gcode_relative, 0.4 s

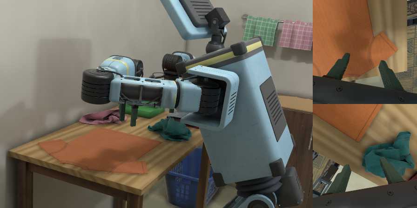R 347 -196 959, 0 0 -100, 71 -70 0, 65. L 394 110 967, 1 0 -100, -89 46 -1, 65. Base. Camera -306 1506 1461, 37 -89 -26, -91 -40 8

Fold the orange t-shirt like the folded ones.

T1 G91 G1 X5.4 Y19.4 Z-25.4 A0.1 B-0.3 C11.0 S56.0
T2 G91 G1 X-24.7 Y13.7 Z-29.9 A-0.2 B0.3 C14.8 S56.0
